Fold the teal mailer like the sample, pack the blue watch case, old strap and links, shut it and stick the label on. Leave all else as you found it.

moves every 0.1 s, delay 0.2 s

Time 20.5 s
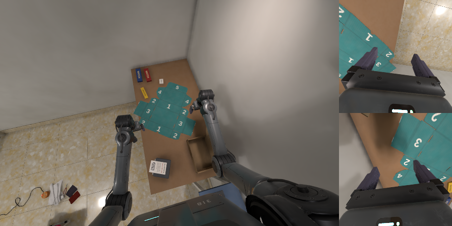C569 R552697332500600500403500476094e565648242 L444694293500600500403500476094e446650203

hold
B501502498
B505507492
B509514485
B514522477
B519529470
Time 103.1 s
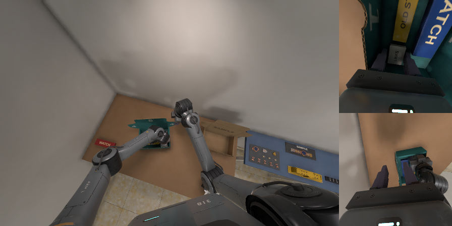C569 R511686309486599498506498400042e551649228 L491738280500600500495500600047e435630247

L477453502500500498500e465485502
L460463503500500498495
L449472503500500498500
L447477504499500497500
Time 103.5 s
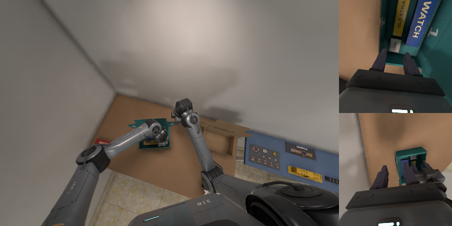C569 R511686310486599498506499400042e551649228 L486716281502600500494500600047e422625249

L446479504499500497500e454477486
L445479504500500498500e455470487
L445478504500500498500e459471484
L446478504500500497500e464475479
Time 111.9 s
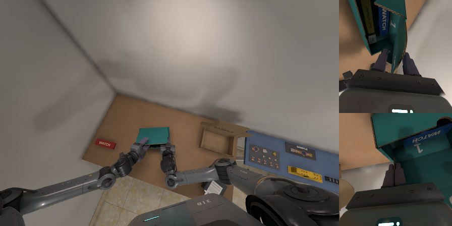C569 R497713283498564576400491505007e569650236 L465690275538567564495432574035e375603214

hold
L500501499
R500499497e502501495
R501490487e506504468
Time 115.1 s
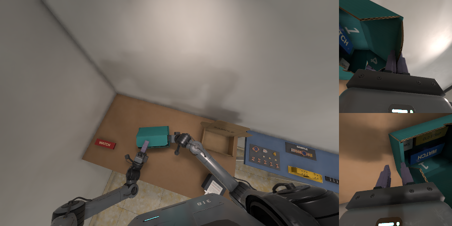C569 R505723287468592524405469494030e582649210 L465693278537483591501402482007e407640196

L500499508516498501500e572518506
L501502504511498501500e562510509
L501503502509499501500e546503511
L501503502509499500500
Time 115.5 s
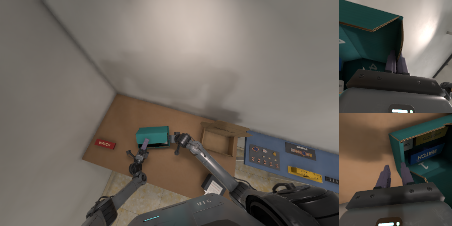C569 R505723287468592524405469494030e581649210 L464693281538460583502410456007e434650196

L501501502509499500540
L501499501506498500540
L501498501502498499540
L501498501500499499540
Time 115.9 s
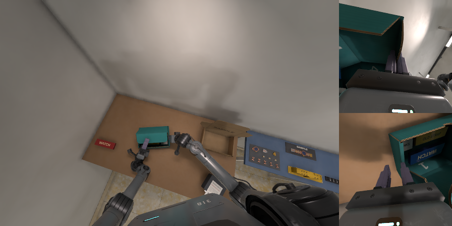C569 R505723287468592524405469494030e582649210 L464695282539450577503417444007e448650200

L501498501500499500540
L499499500501499500528
hold
L499500499500500500500
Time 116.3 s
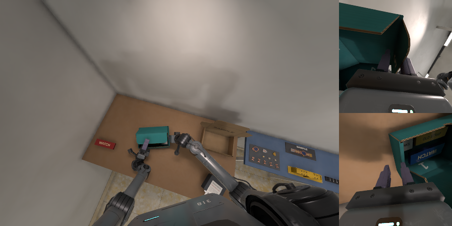C569 R505723287468592524405469494030e581649210 L465694282537448577504418443038e448650201

L497503494
L490511478498500500500
L486516466496499501500
L490509472493498501500e488501470
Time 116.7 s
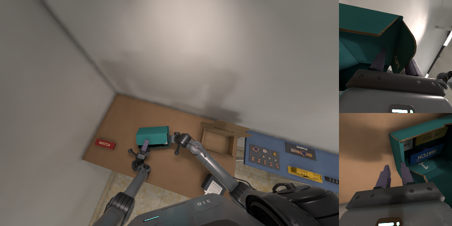C569 R505723287468592524405469494030e581649210 L465695281537448577503418443052e449651200

L496499485490497500500e479499469
L499494489490496499500e468496473
L499493487490496499500
L499494486490496499500
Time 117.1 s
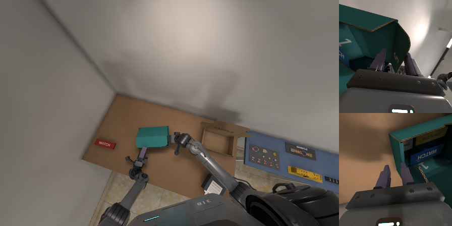C569 R505723287468592524405469494030e581649210 L461698271535457583506413452052e443651189

L499495485488496499500
L502493485484495499500
L503491484480494500500
L506489486478493500500
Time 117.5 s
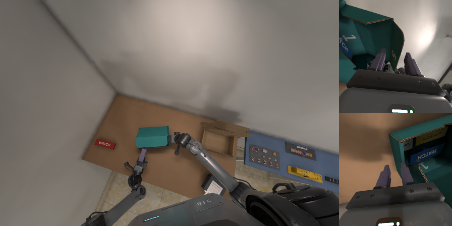C569 R505723287468592524405469494030e581649210 L461695266529470591507406467052e422646181

L512485495475492499500
L517481504472491499500
L522478512470490499500
L524478517469490499500
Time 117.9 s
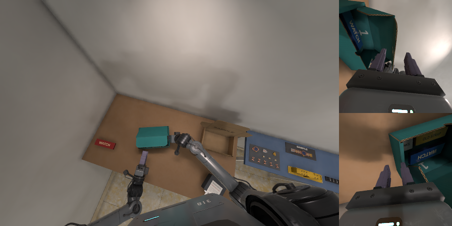C569 R505723287468592524405469494030e581649210 L464690261519502598508400501052e402635176

L522480520469490499500
L518484522469490499500
L512491525471490499500
L507496528473491499500e561528527
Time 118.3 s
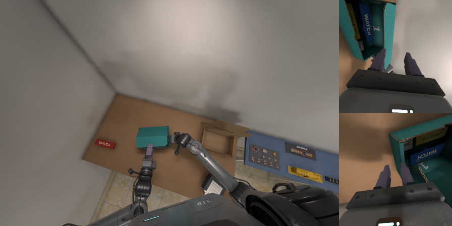C569 R505723287468592524405469494030e581649210 L474681268504546589504411546052e404637177

L504499519481494499500e551519519
L502500506491498499500e525508507
Le506502501
hold
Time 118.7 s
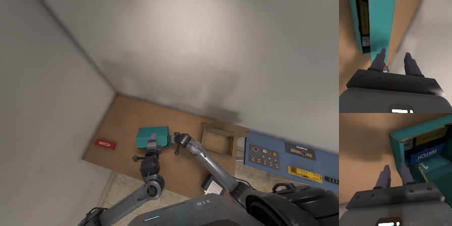C569 R505723287468592523405469493031e581649210 L478678279496575566495434575052e426648186

L500501499
L498507498e498499492
L497516496e496498482
L497522493500501500500e492496481
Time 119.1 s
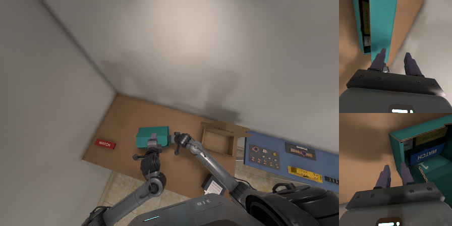C569 R505723287468592524405469494030e581649210 L478679279496577564495436576052e428648185

L498522493
L498521493
L499521491
L499521492498500500500
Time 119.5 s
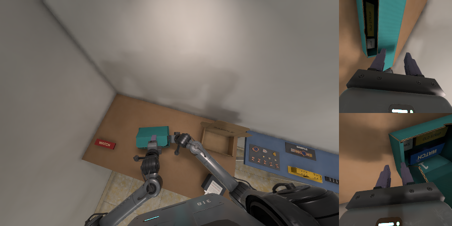C569 R505723287468592524405469494030e581649210 L477686277496577564495436577052e425647180

L499522494495500500500
L499523497492500500500
L499524498491500500500
L498524501492500499500
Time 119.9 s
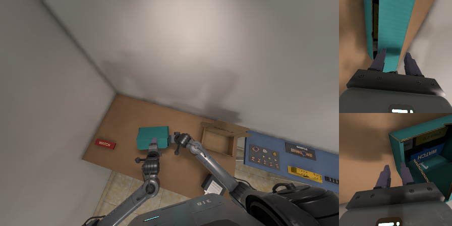C569 R505723287468592524405469494030e581649210 L477696274496579561495438579052e424646178

L498523504492501499500
L498519510493500500500
L498515516496500500500
L498514517
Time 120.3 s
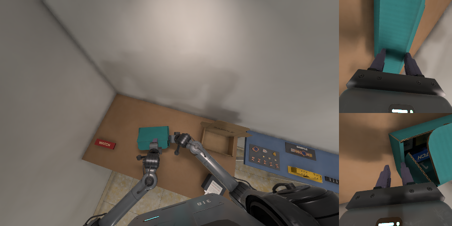C569 R505723287468592524405469494030e581649210 L477706275498586551495449586052e426647179

L498514513500500500500
L498516506
L499519499500500500510
L499511492494500500500
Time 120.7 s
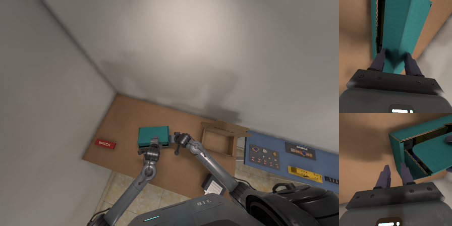C569 R505723287468592524405469494030e581649210 L477713280498589546495454588052e431648182

L500499486486500500500
L500492485480500499500
L500493485478500499500
L500496488478500499500
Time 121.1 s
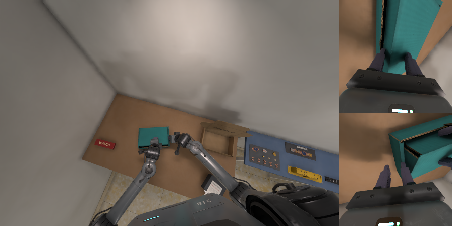C569 R505723287468592524405469494030e581649210 L477717278498593537495462593054e433649182

L500500490479500499500
L500506490485500499500
L500513491493500499500
L499517492
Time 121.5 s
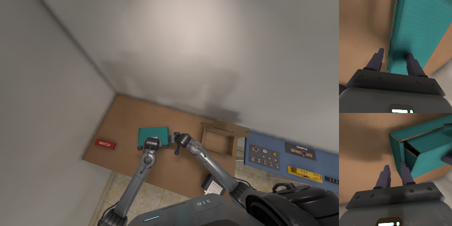C569 R505723287468592523405469494030e581649210 L477715273500600506494494600063e444650186

L499517494
L499516495
L499514496
L500509497
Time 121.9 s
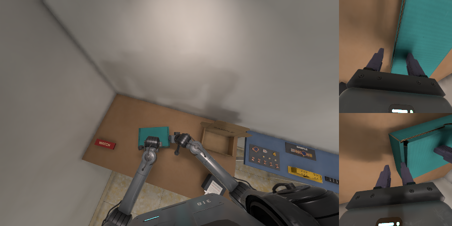C569 R505723287468592523405469494030e581649210 L477721270500600500494500600063e447651186

L500506497
hold
hold
R499500497 L501487495499500500500
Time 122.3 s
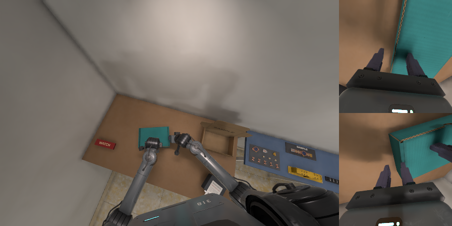C569 R505723287468592523405469494030e581649210 L477723270500600501494499600062e448651186

R499489497 L505472491501501499500
R498478498 L515473479509507493500
R500475500 L527484466517513488472e507485432
R501486498 L534490456521516486500
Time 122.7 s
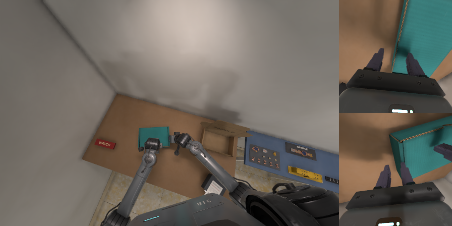C569 R505721286469592523405470494030e582649210 L478717268501600502495498600062e445650184

R500496500500499499494 L534492455523516486500
R494497506499494497500 L533493457523515486500
R489496509499489495500 L534493457523516485500e486466449
R486496510499487494500 L535493457523516484500e477470463
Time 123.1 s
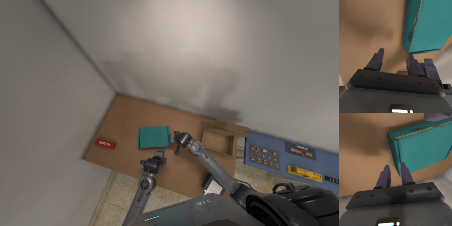C569 R505714286470593523405471493030e582648209 L491712251523593528513469594061e448641153

R487496510498487494500 L536493455523516484500
R487496510498487494500 L536496454521515486500
R487496510498487494500 L536499453520514487500
R487496510498487493500 L538501452518513487500
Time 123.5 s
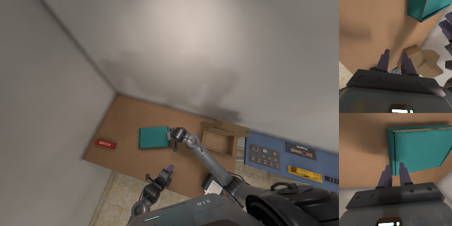C569 R500713290475595516405479476024e574650217 L507709232551572548523435573034e440628135

R487496509498487493500 L537502452517512488500
R487496509499487494500 L537503453517511489500e501507506
R488496510499487494500 L538504452516512489500e505512511
R488496510498487494500 L539503452516512489500
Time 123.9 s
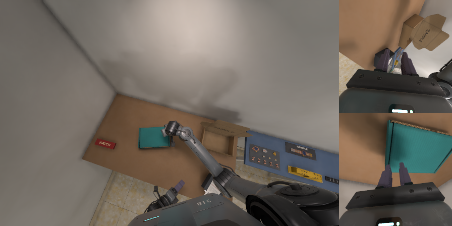C569 R494711295482598509410487458024e565651226 L523709211572546552521414547034e434625134

R487496510498487494500 L537504455516511490500
R487496509498487494500 L537512463516511490500
R488496509499487493500 L536520475515511490500
R488496510499488494500 L529526492512509492500
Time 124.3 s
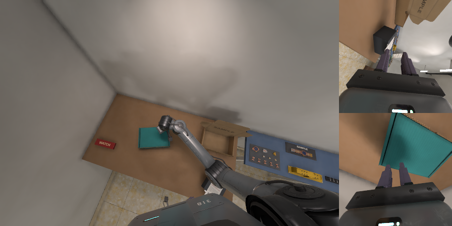C569 R488709299489599504419494441024e556649235 L539710190586521547512403522034e437632140

R489496510499489495500 L522528503508507494500
R492497506499492496500 L515522506505505497500
R497499503 L506511505503503499500
L501504500
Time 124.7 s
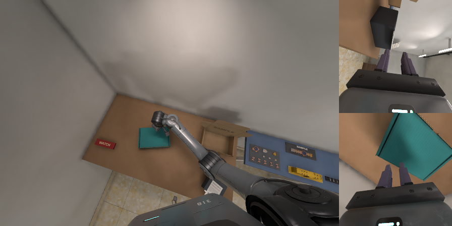C569 R483707303498600501431499427024e549646244 L552720183593501537501400502034e451646164

hold
hold
L513500506
L525500509
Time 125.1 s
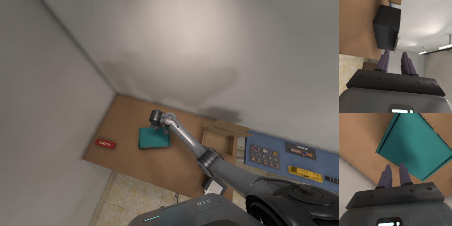C569 R482707304500600500434500425024e547645245 L554723184594499535500400500034e456647170

L529500511
L523500509
L512500505
hold
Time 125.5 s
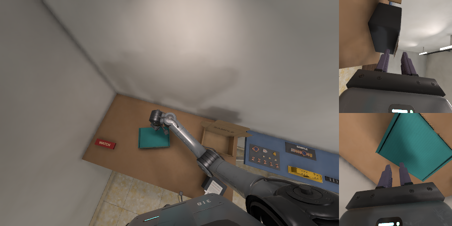C569 R482707304500600500433500425024e547645245 L562723188594499535499400500034e464647175

L500501499
L500500499500500500466
hold
L500500500
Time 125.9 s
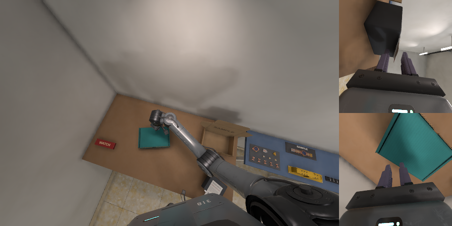C569 R482707304500600500433500425024e547645245 L565723189594500535500400500034e468647177

hold
hold
hold
hold
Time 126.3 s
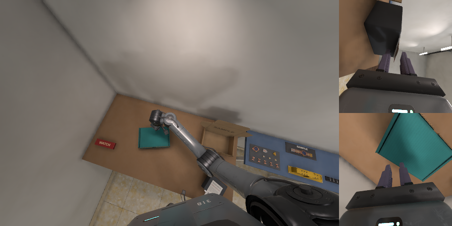C569 R482707304500600500433500425024e547645245 L565723189594500535500400500022e468647177

hold
L501500499498500501500
L502495499494499504500
L502488499491500507500
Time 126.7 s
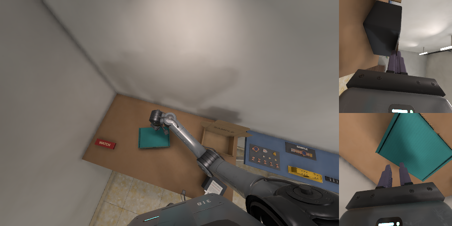C569 R482707304500600500433500425024e547645245 L565723189594499535499400499000e468647177

L501480500490500508500
L501476500490500508500
L497471500494500506500
L495465498e484482465
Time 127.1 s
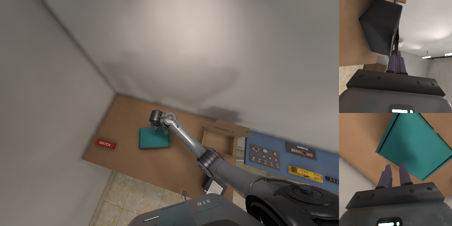C569 R482707304500600500433500425024e547645245 L566718189593511534508401511000e457644161

L496474497
L499489498500499499500
hold
hold
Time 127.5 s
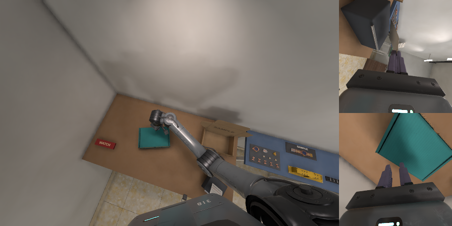C569 R482707304500600500433500425024e547645245 L564705188593518533514402516000e450637147

L483499517500496500500
L464498534500492500500
L455498541500490500500
L456498541500490500500
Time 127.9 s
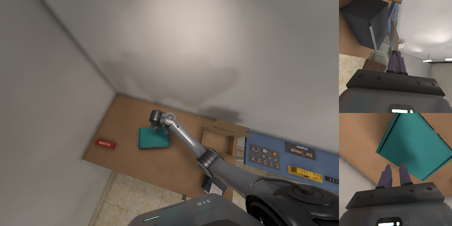C569 R482707304500600500433500425024e547645245 L562705191592518536513402517000e448636146

L458498540500490499500
L457498540500490500500e488497498
L457498540500490500500e491497498
L458498540500490500500e491498499
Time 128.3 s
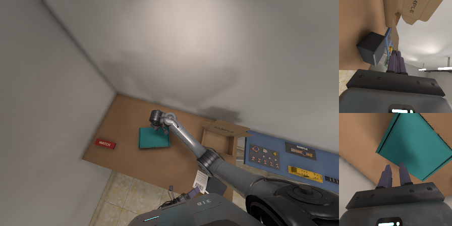C569 R482707304500600500433500425024e547645245 L542704209585518549510402518000e440635144

L458499540500490500500e492500501
L457500541500490500500e493501503
L458500541501490500500e495502505
L458501541501490500500e496504506
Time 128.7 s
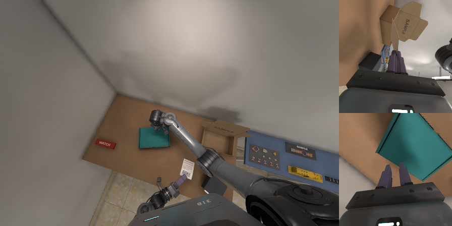C569 R482707304500600500433500425024e547645245 L524703226577518561507402520000e435634144

L458503541500490500500e497505508
L458503541500491500500e498506510
L459503541500491500500
L459503541500490500500
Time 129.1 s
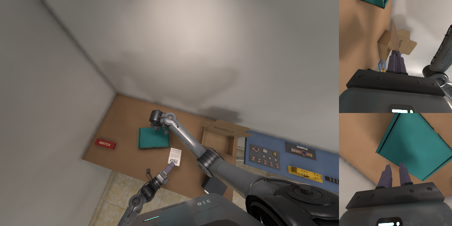C569 R482707304500600500433500425024e547645245 L505704245567518572504402520000e433636147

L459504540500490500500
L458504541500490500500
L458503541500490500500
L461503538500491500500
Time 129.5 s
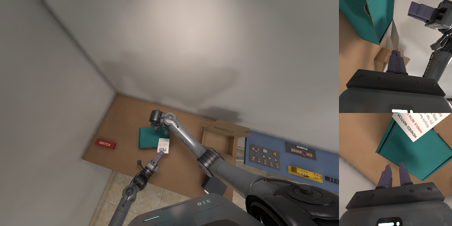C569 R482707304500600500433500425024e547645245 L487705263556518581501402521000e433639153

L476502523
L492500507500498501500
hold
hold
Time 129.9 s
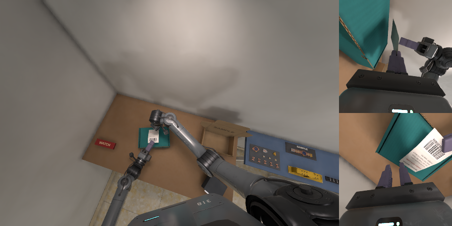C569 R482707304500600500433500425024e547645245 L471706278547517587498402520000e432642160

R490505497 L502510500502500500500
R481511493 L503520500503499500500
R477514491 L502521498
R479514491 L501517496501500500500
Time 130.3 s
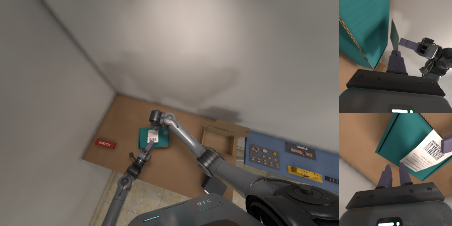C569 R481708303500600500433500425024e547645246 L471708278546517587499402519000e432643161

R485517490 L500516496
R491519489 L500515496
R497519491 L501510497
R500517494
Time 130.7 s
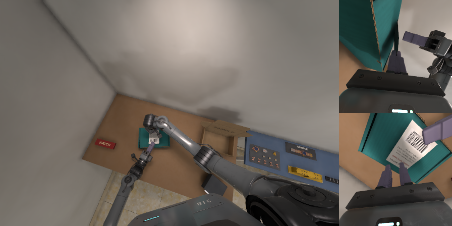C569 R472716298500600500433500425024e543643250 L472717276545515588499401517000e434645167

R501514497
R502511498 L500500501500500500510
R502507499 L500500500500500500508
L500499500
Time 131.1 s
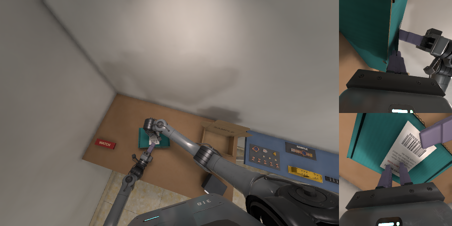C569 R471722296500600500433500425024e543642250 L472719276545515588499402517000e434645167

R502507499
hold
hold
L499500497
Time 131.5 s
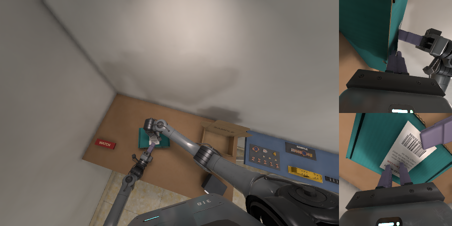C569 R471722296500600500433500425024e543642250 L472719276545515588499402517009e434645167

L493498486
L488497474
L490502470
L500508478
